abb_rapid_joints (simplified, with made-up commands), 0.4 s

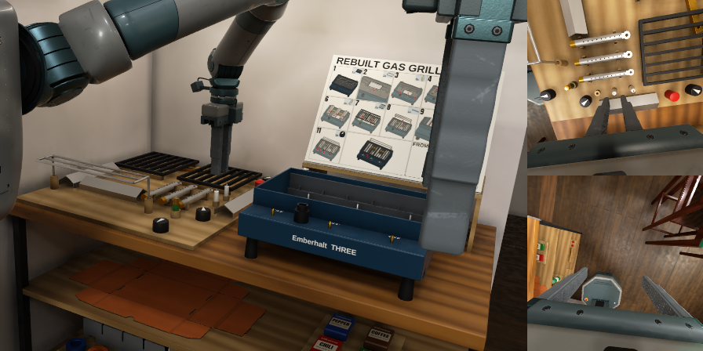R joints 116 19 -98 73 -66 98 -126, 668 -94 361, 0 0 -100, 0 -100 0, 128. L joints 124 34 101 109 69 53 39, 187 729 112, 0 0 -100, 13 99 0, 26. Torso joints 665. Base. Camera 644 -469 468, -26 92 -27, 95 29 8
T_ROB_R: MoveAbsJ [116.5,18.9,-98.1,72.9,-66.3,97.9,-126.0], v10, fine, tool0;
T_ROB_R: g_MoveTo 128.0;
T_ROB_L: MoveAbsJ [124.4,34.1,101.2,109.3,69.2,53.4,38.7], v10, fine, tool0;
T_ROB_L: g_MoveTo 26.4;
Set_torso [665.5];
Set_base [0.0,0.0,0.0];

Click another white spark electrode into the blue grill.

T_ROB_R: MoveAbsJ [116.5,18.9,-98.1,73.0,-66.3,97.9,-126.0], v10, fine, tool0;
T_ROB_L: MoveAbsJ [124.0,35.1,102.6,109.5,70.8,51.8,37.4], v40, fine, tool0;
